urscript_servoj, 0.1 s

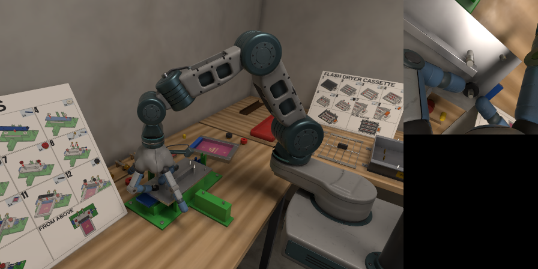R joints 8 -52 28 99 0 54 -39, 516 259 62, 0 0 -100, 11 99 0, 27, tips 0 -23 127, 120 0 142, 0 23 127, -120 0 142. Torso joints 585. Base. Camera 78 683 551, 50 -75 -44, -82 -57 5
servoj([0.1439, -0.9122, 0.4801, 1.7195, -0.0038, 0.9417, -0.6862])
rq_move(213)
set_thumb([0.000, -0.023, 0.127])
set_index([0.120, 0.000, 0.142])
set_middle([0.000, 0.023, 0.127])
set_ring([-0.120, 0.000, 0.142])
set_torso([0.585])
set_base([0.000, 0.000, 0.0000])

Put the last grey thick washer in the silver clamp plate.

set_index([0.124, 0.000, 0.139])
set_ring([-0.124, 0.000, 0.139])
set_base([0.000, 0.000, -0.0002])
